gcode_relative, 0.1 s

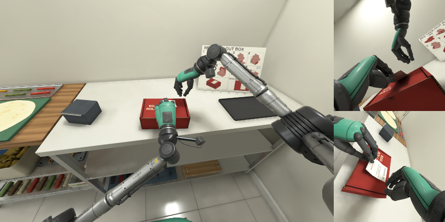R 603 -167 135, 11 -5 -99, 36 93 -1, 5, tips 15 37 124, 21 57 125, 4 57 125, -12 58 121, -28 59 110. L 528 -83 121, 87 -7 -49, -49 1 -87, 0, tips 15 -41 123, 21 -52 125, 4 -53 125, -12 -49 121, -27 -49 110. Base. Head -8 35. Camera 140 -14 446, 74 -12 -66, -15 -99 2

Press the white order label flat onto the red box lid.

T1 G91 G1 X4.3 Y14.9 Z-4.8 A0.0 B0.0 C0.0 S4.9
